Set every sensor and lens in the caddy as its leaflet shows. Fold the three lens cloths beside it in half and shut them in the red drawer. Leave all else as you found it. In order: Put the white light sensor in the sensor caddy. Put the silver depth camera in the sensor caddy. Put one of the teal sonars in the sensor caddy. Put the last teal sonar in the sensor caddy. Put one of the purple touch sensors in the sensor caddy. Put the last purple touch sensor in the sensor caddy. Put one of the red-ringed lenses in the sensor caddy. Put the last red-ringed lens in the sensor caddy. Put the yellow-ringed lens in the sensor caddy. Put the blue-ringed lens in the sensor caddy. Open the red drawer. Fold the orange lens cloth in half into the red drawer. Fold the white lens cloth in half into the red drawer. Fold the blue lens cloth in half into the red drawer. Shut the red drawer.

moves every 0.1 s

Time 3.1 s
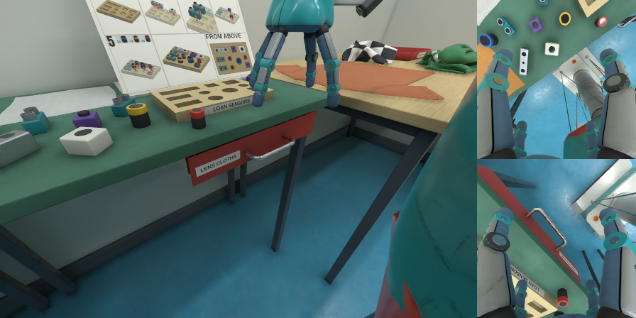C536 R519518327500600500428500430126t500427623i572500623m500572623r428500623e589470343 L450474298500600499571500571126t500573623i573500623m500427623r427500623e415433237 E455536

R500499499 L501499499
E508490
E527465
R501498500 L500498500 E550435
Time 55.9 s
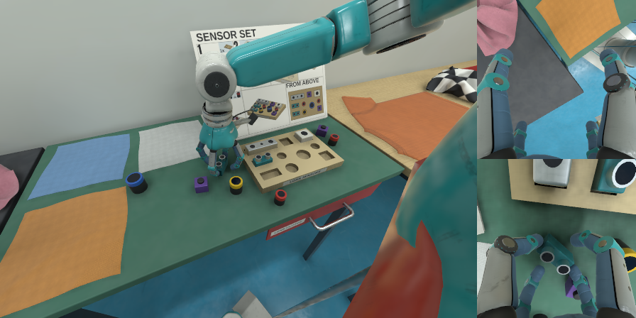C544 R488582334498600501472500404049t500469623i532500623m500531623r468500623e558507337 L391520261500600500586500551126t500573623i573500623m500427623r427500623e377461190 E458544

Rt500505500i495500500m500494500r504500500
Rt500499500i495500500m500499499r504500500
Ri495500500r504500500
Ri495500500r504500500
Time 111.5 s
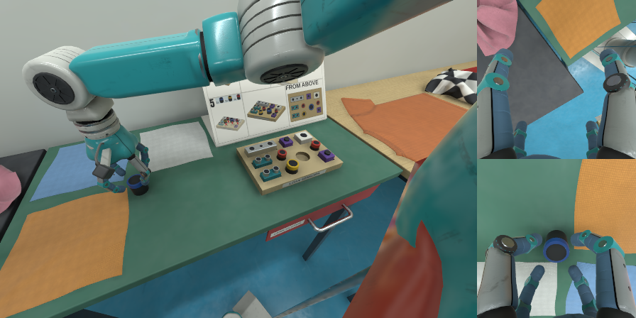C544 R441577317501600501408500539052t500467623i533500623m500532623r468500623e512510316 L391522261500600500586500551126t500573623i573500623m500427623r427500623e377462190 E458544

R501510500
R501506500
hold
hold
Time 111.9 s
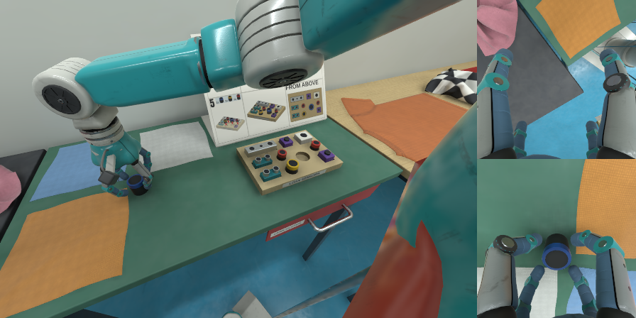C544 R441580318501600502408500539052t500467623i533500623m500532623r468500623e511511314 L391522261500600500586500551126t500573623i573500623m500427623r427500623e377462190 E458544

hold
Rt500505500i495500500m500496500r505500500
hold
Rt500505500i495500500m500496500r505500500
Rt500505500i494500500m500496500r505500500
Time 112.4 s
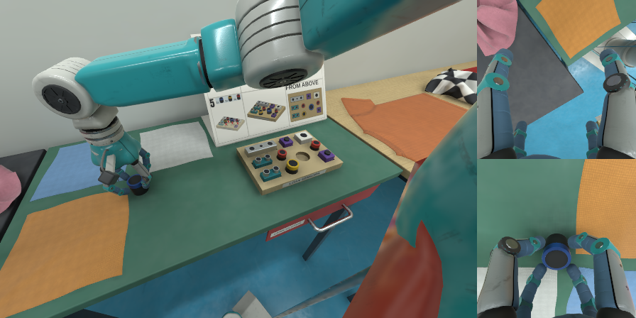C544 R441580318501600502408500539042t500473623i528500623m500528623r472500623e511511314 L391522261500600500586500551126t500573623i573500623m500427623r427500623e377462190 E458544

Rt500505500i494500500m500496500r505500500
Rt500505500i494500500m500496500r505500500
Rt500505500i494500500m500496500r505500500
Rt500501500i499500500m500496501r503500500
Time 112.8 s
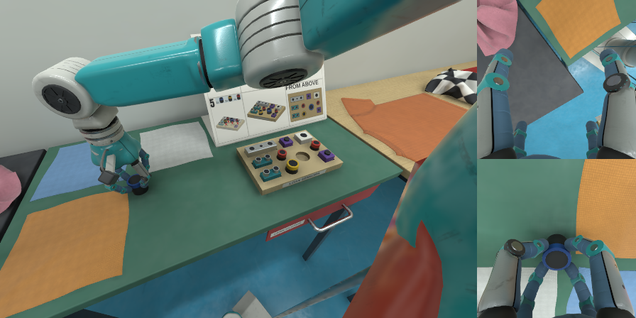C544 R441580318501600502408500539034t500478624i523500624m500525623r476500624e511511314 L391522261500600500586500551126t500573623i573500623m500427623r427500623e377462190 E458544

Rm500498500r500500499
Rt500505498i491500497m500494498r508500497
Rt500510496i485500494m500488495r514500495
Rt500513494i481500491m500484492r518500492
Rr518500492
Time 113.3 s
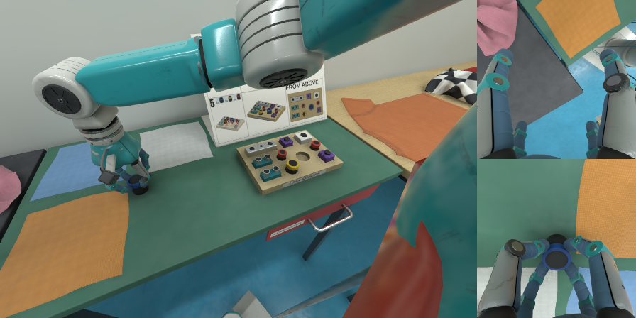C544 R441580318501600502408500539031t500479623i521500623m500523623r478500623e511511314 L391522261500600500586500551126t500573623i573500623m500427623r427500623e377462190 E458544

Rm500485493
hold
hold
R500492499
R500485499
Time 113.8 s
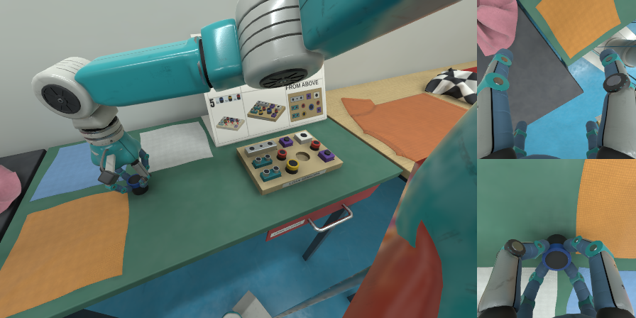C544 R441579318501600502408500539030t500479623i521500623m500523622r478500623e511511315 L391522261500600500586500551126t500573623i573500623m500427623r427500623e377462190 E458544

R501473500e504491513
R505465501
R516466503
R528475505
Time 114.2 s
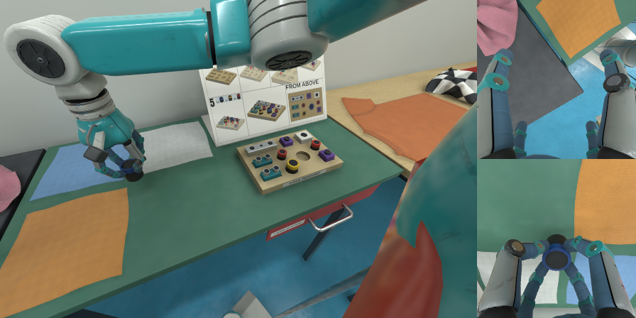C544 R443567318501600502408500539030t500479623i521500623m500522622r478500623e516507321 L391522261500600500586500551126t500573623i573500623m500427623r427500623e377462190 E458544

R538486508
R542495509
R543499509
R543499509
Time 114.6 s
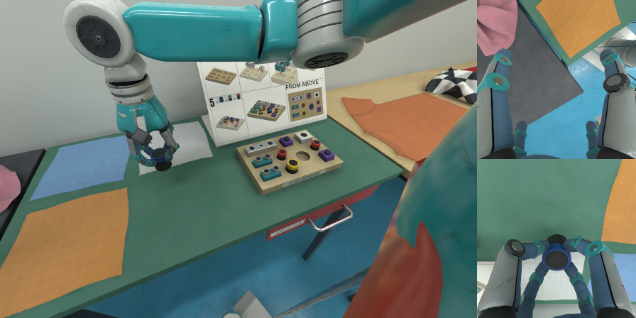C544 R460563322501600502408500539030t500479623i521500623m500522622r478500623e532510330 L391521261500600500586500551126t500573623i573500623m500427623r427500623e377462190 E458544

R543499509
R543499509
R543499509
R542498510
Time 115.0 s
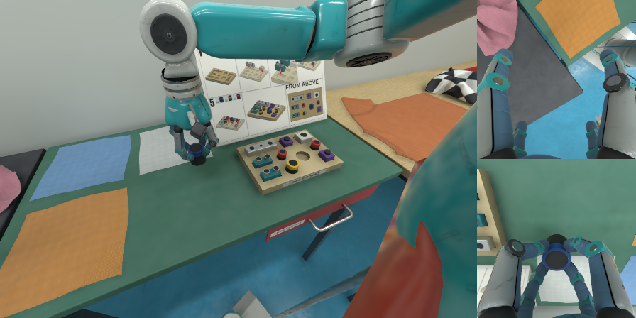C544 R479564327501600502408500539030t500479623i521500623m500522622r478500623e551511334 L391521261500600500586500551126t500573623i573500623m500427623r427500623e377462190 E458544

R542498510
R542499509
R543499509
R543499509
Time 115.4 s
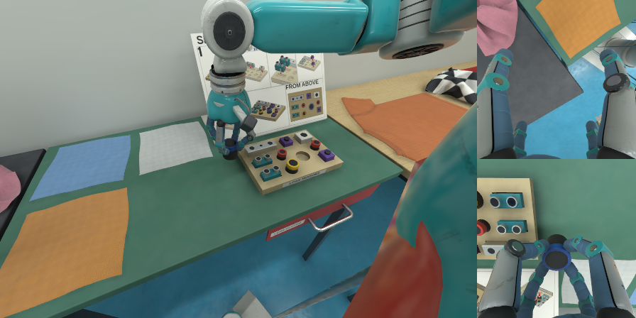C544 R497563331501600502408500539030t500479623i521500623m500522622r478500623e569508336 L391522261500600500586500551126t500573623i573500623m500427623r427500623e377462190 E458544

R543499509499500500500e542483499
R542499509e541480498
R542499510
R542499509
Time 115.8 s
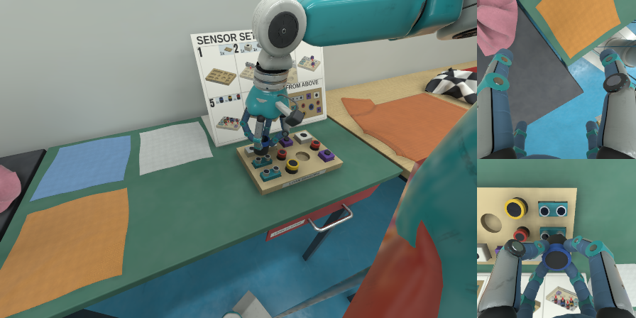C544 R516564336500600501408500539030t500479623i521500623m500522622r478500623e588500335 L391522261500600500586500551126t500573623i573500623m500427623r427500623e377462190 E458544

R542499509
R543499510
R542499509
R540501509
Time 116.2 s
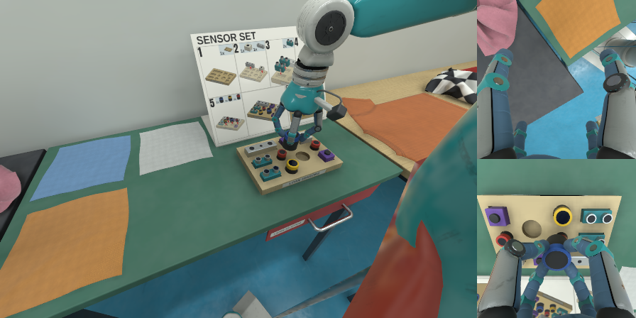C544 R534564340500600501408500539030t500479623i521500623m500522622r478500623e603489331 L391522261500600500586500551126t500573623i573500623m500427623r427500623e377462190 E458544

R531513507
R520524504t500511495i483499492r517499492
R509524501i483499492r517499492
R502516500i482499492r517499492
